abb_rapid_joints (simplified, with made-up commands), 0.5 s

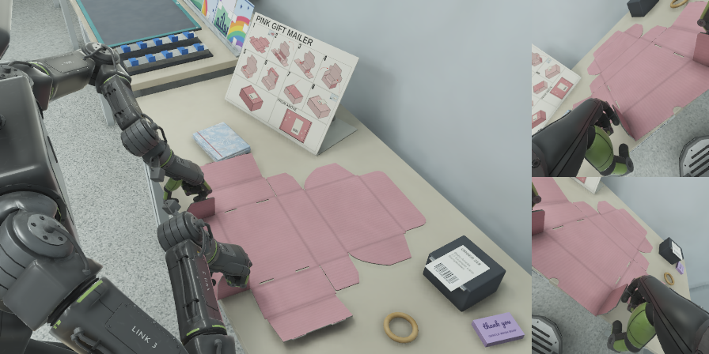R joints 43 46 -72 136 26 -92 76, 339 -129 873, -14 0 -99, 99 5 -14, 22, tips 16 19 106, 17 68 106, 6 44 74, -10 40 66, -21 39 60. L joints 66 49 -96 135 33 -81 87, 343 130 874, -15 1 -99, -98 10 15, 22, tips 16 -19 106, 17 -69 107, 6 -44 74, -10 -40 66, -21 -39 59. Torso joints 456. Base. Camera 149 -746 1733, 32 68 -66, 90 -43 -1
T_ROB_R: MoveAbsJ [42.8,46.1,-72.4,135.8,26.2,-92.3,76.2], v10, fine, tool0;
T_ROB_R: g_MoveTo 21.7;
T_ROB_R: Set_thumb [16.4,19.5,106.1];
T_ROB_R: Set_index [17.3,68.4,105.9];
T_ROB_R: Set_middle [6.1,43.9,74.1];
T_ROB_R: Set_ring [-9.9,39.9,65.9];
T_ROB_R: Set_little [-21.3,39.4,59.6];
T_ROB_L: MoveAbsJ [65.8,48.7,-96.2,134.9,32.5,-81.3,86.5], v10, fine, tool0;
T_ROB_L: g_MoveTo 22.2;
T_ROB_L: Set_thumb [16.3,-19.1,106.1];
T_ROB_L: Set_index [17.1,-68.7,106.8];
T_ROB_L: Set_middle [6.2,-43.9,74.1];
T_ROB_L: Set_ring [-9.7,-40.0,66.0];
T_ROB_L: Set_little [-21.0,-39.4,59.3];
Set_torso [455.9];
Set_base [0.0,0.0,0.0];

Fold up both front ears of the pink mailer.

T_ROB_R: MoveAbsJ [44.9,43.2,-76.2,130.3,29.0,-79.8,58.4], v100, fine, tool0;
T_ROB_R: g_MoveTo 24.7;
T_ROB_R: Set_thumb [16.3,20.1,106.2];
T_ROB_R: Set_index [15.6,75.2,108.5];
T_ROB_R: Set_middle [6.0,44.0,74.2];
T_ROB_R: Set_ring [-9.9,40.4,66.0];
T_ROB_R: Set_little [-20.8,39.4,59.7];
T_ROB_L: MoveAbsJ [67.6,44.7,-100.0,129.4,34.1,-68.1,69.3], v100, fine, tool0;
T_ROB_L: g_MoveTo 25.8;
T_ROB_L: Set_thumb [16.8,-19.1,106.2];
T_ROB_L: Set_index [16.2,-75.1,108.0];
T_ROB_L: Set_middle [6.1,-44.0,74.1];
T_ROB_L: Set_ring [-10.5,-40.1,66.4];
T_ROB_L: Set_little [-20.7,-39.4,59.4];
Set_torso [455.0];
